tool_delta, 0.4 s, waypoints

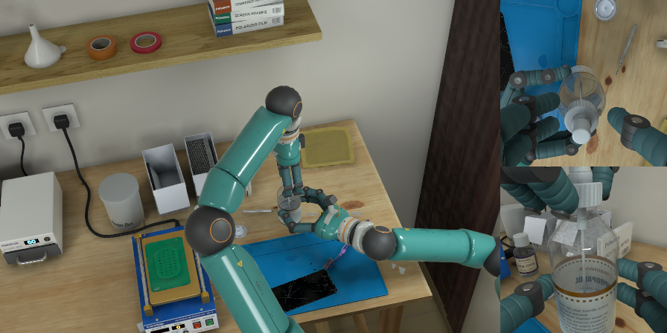R 18 1208 1004, -76 17 63, 63 -1 77, 47, tips 0 -31 145, 12 33 146, -12 33 146. L 7 1132 1012, 0 100 1, -25 -1 97, 40, tips 0 29 145, 12 -28 146, -12 -28 146. Camera 1315, -5 73 68, 100 7 0

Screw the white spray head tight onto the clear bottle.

R500500500500500500486t500526492i500477494m500477494 L498500500500500500485t500494500i500506500m500506500
